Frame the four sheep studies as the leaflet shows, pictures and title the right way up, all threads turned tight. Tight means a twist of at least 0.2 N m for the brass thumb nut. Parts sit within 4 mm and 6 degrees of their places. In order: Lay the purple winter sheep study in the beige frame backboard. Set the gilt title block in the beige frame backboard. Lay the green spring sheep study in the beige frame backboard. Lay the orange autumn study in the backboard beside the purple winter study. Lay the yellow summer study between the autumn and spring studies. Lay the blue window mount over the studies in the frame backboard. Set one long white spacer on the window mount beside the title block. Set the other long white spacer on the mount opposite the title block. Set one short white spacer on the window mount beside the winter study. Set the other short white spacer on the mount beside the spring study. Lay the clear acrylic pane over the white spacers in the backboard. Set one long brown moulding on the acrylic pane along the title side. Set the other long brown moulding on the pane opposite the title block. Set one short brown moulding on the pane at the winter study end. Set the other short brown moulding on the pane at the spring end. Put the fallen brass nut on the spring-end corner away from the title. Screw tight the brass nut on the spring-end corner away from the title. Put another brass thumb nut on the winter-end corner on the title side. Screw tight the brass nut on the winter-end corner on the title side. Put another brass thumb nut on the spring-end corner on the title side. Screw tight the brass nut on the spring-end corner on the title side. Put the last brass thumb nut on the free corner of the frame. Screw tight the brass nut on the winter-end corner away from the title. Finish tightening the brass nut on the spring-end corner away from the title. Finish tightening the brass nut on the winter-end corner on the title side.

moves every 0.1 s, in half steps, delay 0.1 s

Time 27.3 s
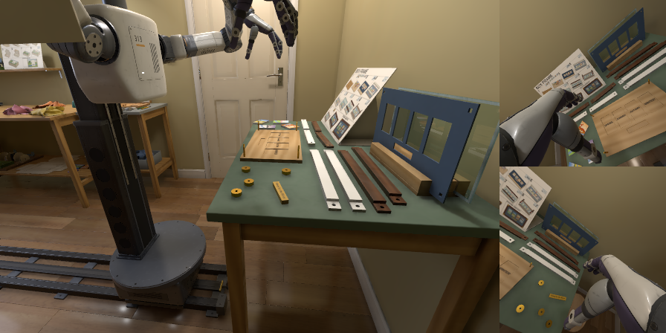C523 R510488379500600500599500487096t515488623i521606624m504606625r487607622l472604602e411426346 L516490482500600500401500513096t515512623i521394624m504394625r487393622l472396602e480467564

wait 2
Li501500500r500511501l500502501
Li502500500m501500500r500542494l502524507
Li502500500m502500500r502564467l506554496
Lr503552448l507562468
Lr502524453l504538454
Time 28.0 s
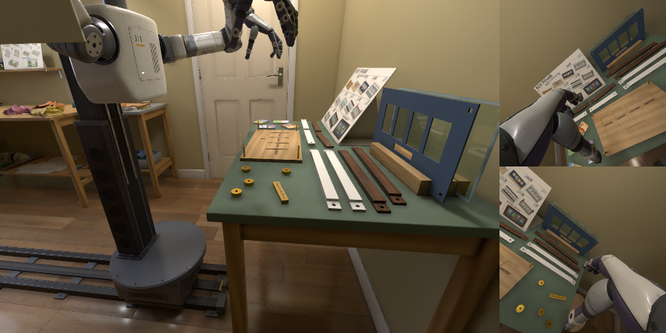C523 R510488379500600500599500487096t515488623i521606624m504606625r487607622l472604602e411426346 L516490482500600500401500513096t515512623i523395624m505394625r488436614l474422609e480467564

Li501500500l502512463
Ll500499483
Lr500500498
hold
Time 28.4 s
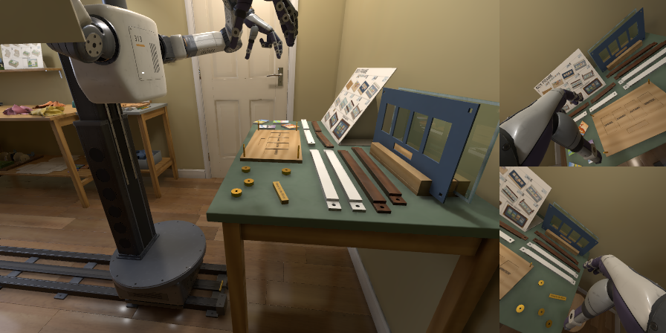C523 R510488379500600500599500487096t515488623i521606624m504606625r487607622l472604602e411426346 L516490482500600500401500513096t515512623i524395624m506394625r490460568l478461562e480467564

Ri501500500r500489501l500498501
Ri502500500m501500500r500458494l502476507
Rm502500500r502436467l506446496
Rm502500500r503448447l507438468
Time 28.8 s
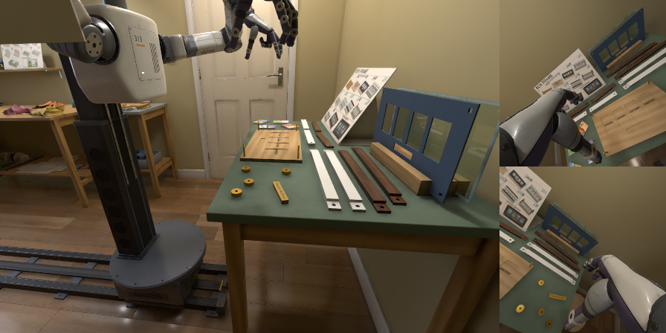C523 R510488379500600500599500487096t515488623i522605624m504606625r487578620l473590608e411426346 L516490482500600500401500513096t515512623i524395624m506394625r490460567l478461560e480467564

Ri501500500r502476456l504462454
Rl502488463
Rl500500484
Rr500501495l501500494
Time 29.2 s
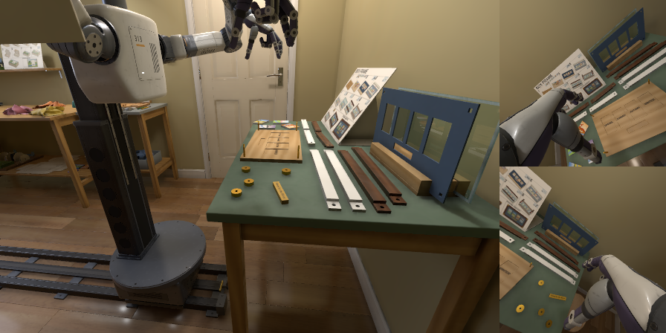C523 R510488379500600500599500487096t515488623i524605624m506606625r490540571l478539563e411426346 L516490482500600500401500513096t515512623i524395624m506394625r490460567l478461560e480467564

R500496500r500500498l501500498 L500496500
R500486500r500500498e500486500 L500486500e500486500
R500472500r500500498e500472500 L500472500e500472500
R500460500r500500498e500462500 L500460500e500462500
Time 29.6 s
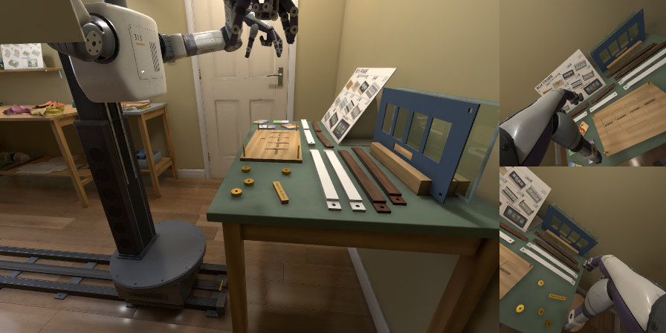C523 R510486379500600500599500487096t515488623i524605624m506606625r490540568l479539560e411425346 L516488482500600500401500513096t515512623i524395624m506394625r490460567l478461560e480466564

R500452500e498458501 L500452500e501456497
R500450500e498456501 L500452500e499454498
R500454500e498456501 L500454500e500456500
R500458500e500460500 L500458500e500460500
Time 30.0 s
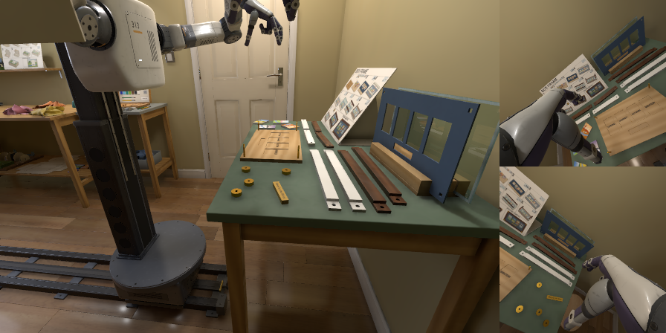C523 R510476379500600500599500487096t515488623i524605624m506606625r490540566l479539560e411416346 L516478482500600500401500513096t515512623i524395624m506394625r490460567l478461560e480457564

R500462500e500460500 L500460500e500460500
R500462500e500460500 L500462500e500460500
R500460500e500460500 L500460500e500460500
R500458500e500460500 L500460500e500460500
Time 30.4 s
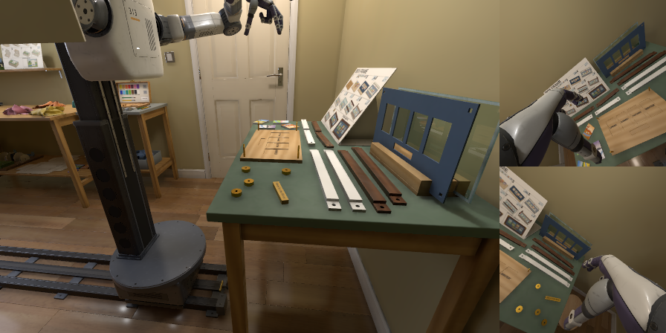C523 R510467379500600500599500487096t515488623i524605624m506606625r490540566l479539560e411408346 L516469482500600500401500513096t515512623i524395624m506394625r490460567l478461560e481448564

R500462500e502460499 L500462500e500462500
R500462500e502458499 L500460500e500460500
R500458500e500456500 L500456500e500456500
R500458500e500458500 L500458500e500458500
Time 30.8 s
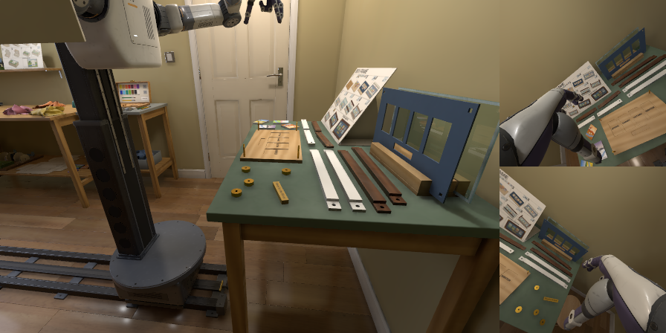C523 R510458379500600500599500487096t515488623i524605624m506606625r490540566l479539560e411399346 L516460482500600500401500513096t515512623i524395624m506394625r490460567l478461560e481440564

R500464500e502460499 L500464500e499460503
R500476500e504466498 L500478500e499470503
L500492500
hold
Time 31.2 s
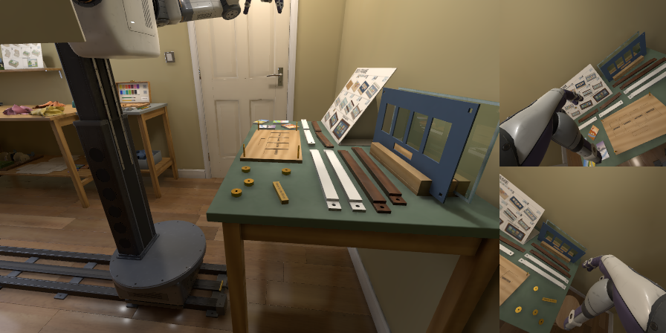C523 R510452379500600500599500487096t515488623i524605624m506606625r490540566l479539560e411391346 L516454482500600500401500513096t515512623i524395624m506394625r490460567l478461560e481431564

hold
hold
hold
B501500501
B509500508
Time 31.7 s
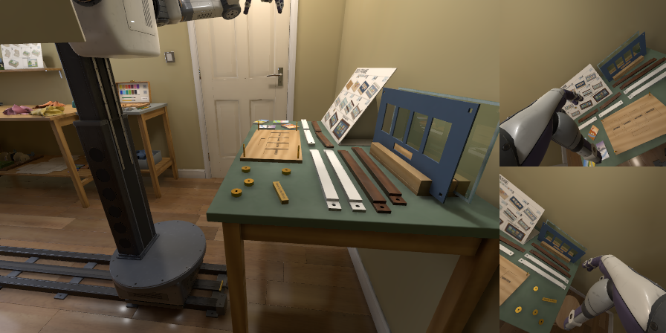C523 R510452379500600500599500487096t515488623i524605624m506606625r490540566l479539560e411390346 L516454482500600500401500513096t515512623i524395624m506394625r490460567l478461560e481431564

B524500521
B540500536
B550498545
B553496548
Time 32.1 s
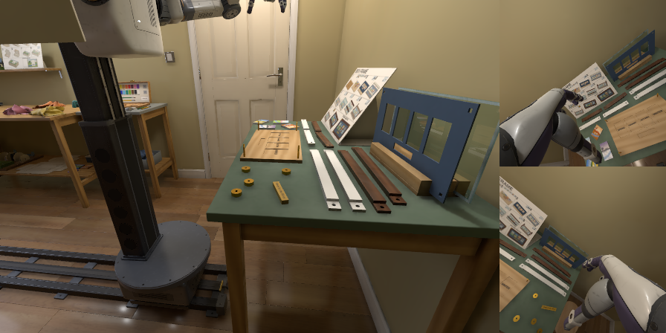C523 R521451385501600500600499493096t515488623i524605624m506606625r490540566l479539560e427390346 L521453488501600500400501507096t515512623i524395624m506394625r490460567l478461560e484431569

B549496544
B537496534
L485492501 B521496520
hold
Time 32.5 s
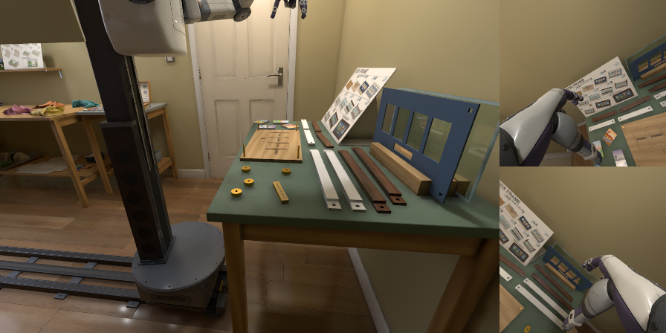C523 R556453400499600500600501506096t515488623i524605624m506606625r490540566l479539560e463390349 L543455502499600500400499494096t515512623i524395624m506394625r490460567l478461560e490431577

hold
hold
hold
hold
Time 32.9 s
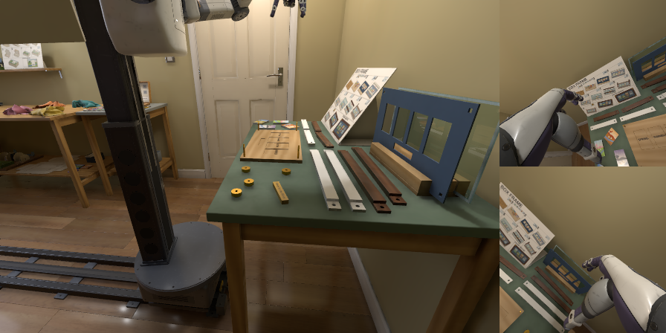C523 R555451401500600500600500507096t515488623i524605624m506606625r490540566l479539560e466390350 L540453503500600500400500493096t515512623i524395624m506394625r490460567l478461560e491431577

hold
hold
hold
hold
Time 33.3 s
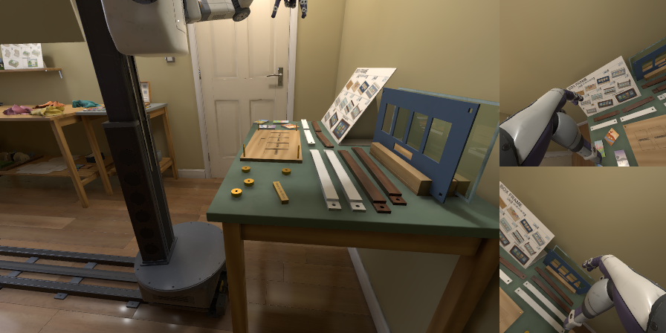C523 R556452401500600500600500507096t515488623i524605624m506606625r490540566l479539560e466390349 L542454504500600500400500493096t515512623i524395624m506394625r490460567l478461560e491431577

hold
hold
R504504498
R502508490
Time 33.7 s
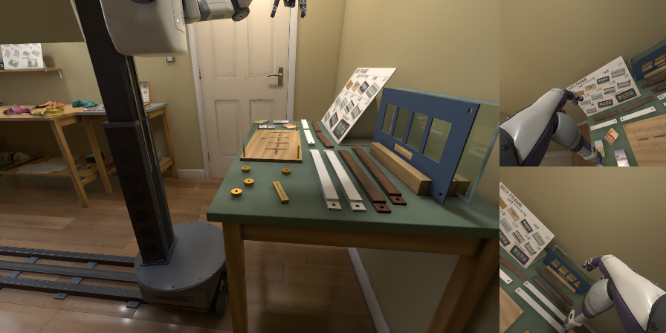C523 R556452401500600500600500507096t515488623i524605624m506606625r490540566l479539560e466390349 L541454504500600500400500493096t515512623i524395624m506394625r490460567l478461560e491431577

R500514478
R500524466e494532471
R502536456502498499500e494544463
R502548447e490552458
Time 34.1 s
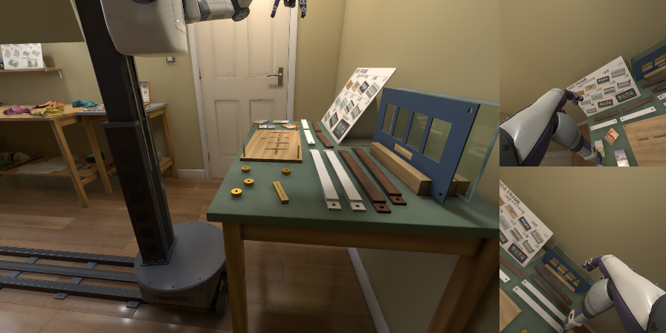C523 R556455397500600500600500507096t515488623i524605624m506606625r490540566l479539560e465394346 L541454504500600500400500493096t515512623i524395624m506394625r490460567l478461560e491431577

R500560439e485562454
R496570435501498497500e481574451
R490582433e476582449
R483592432e471590452
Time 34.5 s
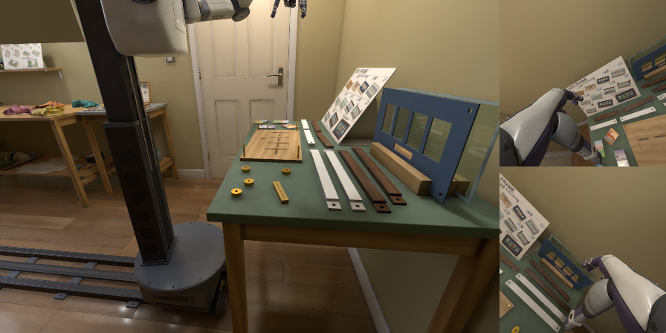C523 R556467385501600501600499508096t515488623i524605624m506606625r490540566l479539560e462407337 L542454504500600500400500493096t515512623i524395624m506394625r490460567l478461560e491431577

R477600433500498500500e465596458
R471608439e458602463
R464612447e453606470
R456616455500498500500e446608478
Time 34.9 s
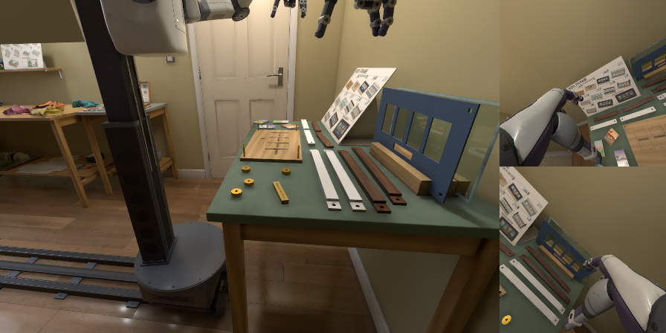C523 R551488370501600501600498510096t515488623i524605624m506606625r490540566l479539560e455427327 L541454503500600500400500493096t515512623i524395624m506394625r490460567l478461560e491431577

R451614462e445608486
R448612473498498501500
R443608482498498501500
R442604492498498501500e436594511
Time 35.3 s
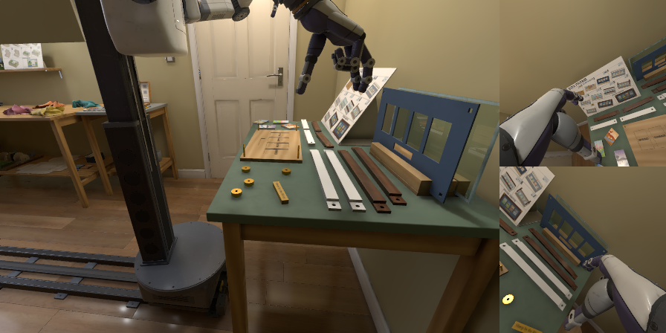C523 R541513362501600501599499511096t515488623i524605624m506606625r490540566l479539560e443450324 L541454503500600500400500493096t515512623i524395624m506394625r490460567l478461560e491431577

R443594498498498501500e437588517
R446584505e443576520
R451572510e448562522
R456560511500498500500e454552524
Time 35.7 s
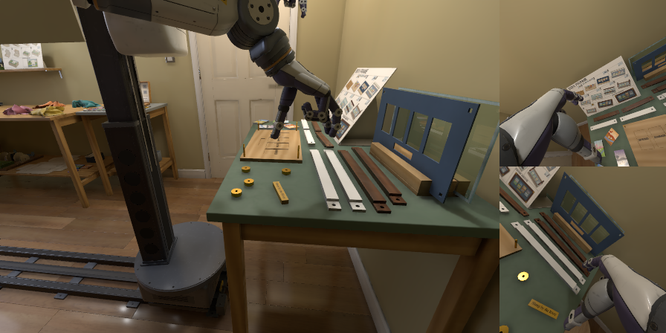C523 R529534361500600500599499512096t515488623i524605624m506606625r490540566l479539560e430468328 L541454503500600500400500493096t515512623i524395624m506394625r490460567l478461560e491431577

R463550510e462542522
R472540510e472534519
R480526508e481524515
R488514504498500501500e488512508
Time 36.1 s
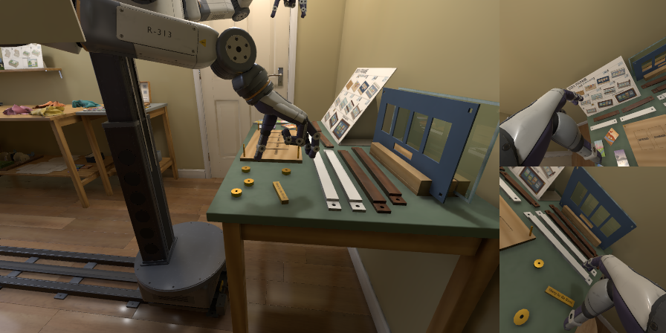C523 R521545364500600500599500513096t515488623i524605624m506606625r490540566l479539560e421478332 L541454504500600500400500493096t515512623i524395624m506394625r490460567l478461560e491431577

Re496506505
hold
hold
R498522501503500496500t500504501i500494501m500495500 L494528505500502500500t500496501i500505501m500505500
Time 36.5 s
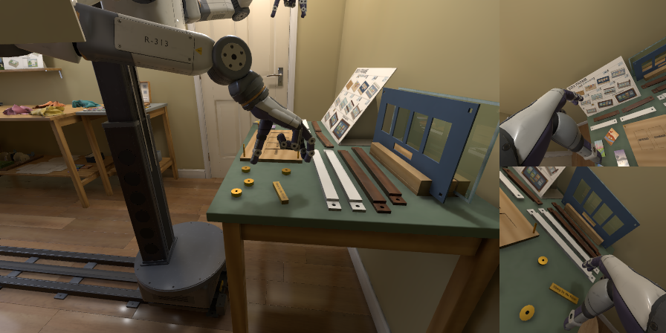C523 R519547364500600500599500513096t515488623i524605624m506606625r490540566l479539560e420480334 L541454504500600500400500493096t515512623i524395624m506394625r490460567l478461560e491431577

R498542501503498492500t500512501i500485501m500488500 L489560513500504500500t500495501
R499548503t500511501i500486501m500488500 L483586520500506500500t500496501m500505500
R501542502t500513500i500489500m500488500 L479598524500506500500t500494501i500503500m500501500r500499499l501500499
R501526502t500512500i500489500m500488500 L478606527500508500500t500499500i500501500m500501500
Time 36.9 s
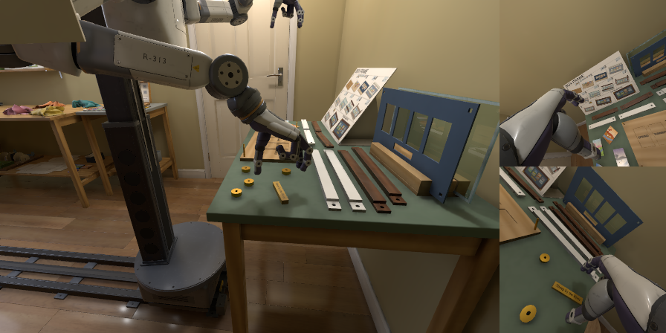C523 R519554365503600501599497514081t515498624i524592626m506596625r490540566l479539560e418483336 L539465506500600500400500496094t515508624i524399625m506399625r490460567l478461560e488437581

Rt500513500i500489500m500488500 L479608524500508500500i500499500e458550535
Rt500513500i500489500m500488500 L478606523500508500500e457542531
Rt500511500i500488500m500488500 L478606523500506500500e456542532
Rt500510500i500488500m500488500 L479608524500506500500e457546525
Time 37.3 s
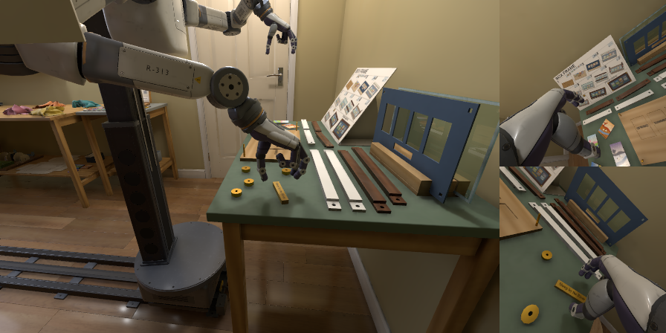C523 R519557365504600501599496514053t515512624i524579626m506582625r490540566l479539560e419485337 L535488511500600500400500502092t515506624i524399625m506399625r490460566l479461559e479448589

Rt500509500i500494500m500488500 L479608524500508500500i500501500e456542523
R500500500t500509500i500495500m500495500 L479606524500508500500e458534519
Rt500503500m500496500 L477606525500508500500
Rt500503500 L479606524500506500500
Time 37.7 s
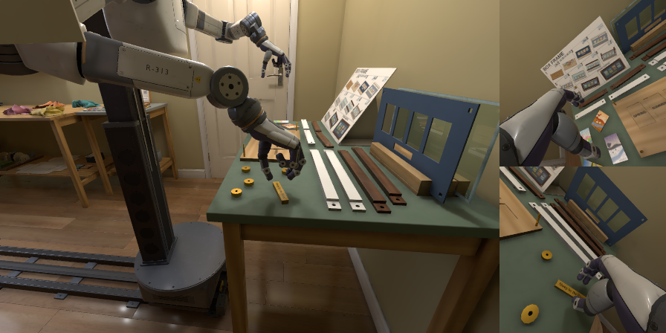C523 R519557365504600501599496514030t515524624i524569626m506568625r490540566l479539560e419485337 L530511516500600500400499507092t515507624i524400625m506399625r490460566l479461559e470457594

Rt500504499i500496499m500496499l500500499 L479606524499506498500
Rt500500499i500499500m500499500 L479604524499508498500
Rt500501500 L479606524500508500500
L483598520500506500500e484528499
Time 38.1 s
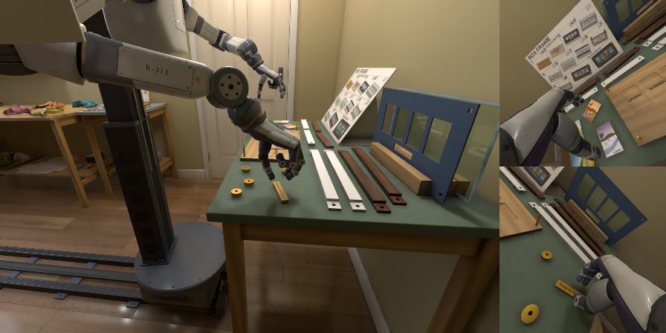C523 R519557365504600501599496514022t515528624i524565625m506565625r490540566l479539559e418485337 L526533522500600500401500512092t515507624i524400625m506399625r490460566l479461559e462464596

L485590515500504500500e493526495
L491576509
L497558504
L498532501
